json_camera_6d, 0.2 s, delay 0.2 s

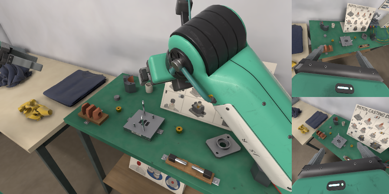R 50 -51 437, -12 8 99, 97 -22 13, 110. L -355 -110 586, 72 23 66, 57 35 -74, 110. Base. Camera 622, -9 -79 -61
{"right": {"position": [0.050, -0.051, 0.437], "rotation": [-0.225, -0.973, 0.049, 0.967, -0.217, 0.133], "gripper": 0.110}, "left": {"position": [-0.355, -0.110, 0.586], "rotation": [0.400, -0.909, -0.118, 0.571, 0.348, -0.743], "gripper": 0.110}, "base": [0.000, 0.000, 0.000]}

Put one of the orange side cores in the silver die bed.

{"right": {"position": [0.051, -0.051, 0.437], "rotation": [-0.226, -0.973, 0.047, 0.967, -0.218, 0.133], "gripper": 0.110}, "left": {"position": [-0.354, -0.110, 0.585], "rotation": [0.400, -0.909, -0.117, 0.572, 0.347, -0.743], "gripper": 0.110}, "base": [0.016, -0.108, -0.021]}
